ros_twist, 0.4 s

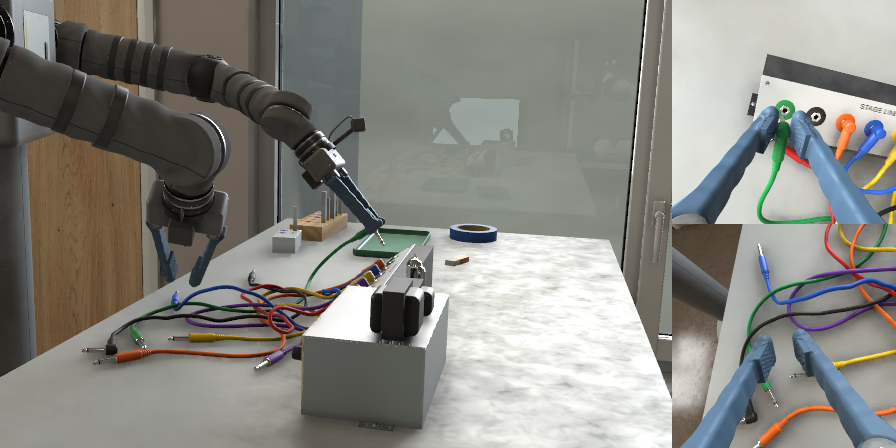R 389 -399 101, -9 63 -77, 98 -7 -17, 19. L 707 -120 119, 62 -25 -74, -31 -95 6, 12. Camera 477 -1558 388, 11 98 -18, 99 -11 2

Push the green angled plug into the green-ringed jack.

right_twist: {linear: {x: -0.141, y: -0.175, z: -0.039}, angular: {x: -0.07, y: -0.30, z: 0.42}}
right_gripper: {position: 0.019}
left_twist: {linear: {x: 0.013, y: -0.013, z: -0.019}, angular: {x: 0.06, y: -0.04, z: -0.06}}
left_gripper: {position: 0.000}
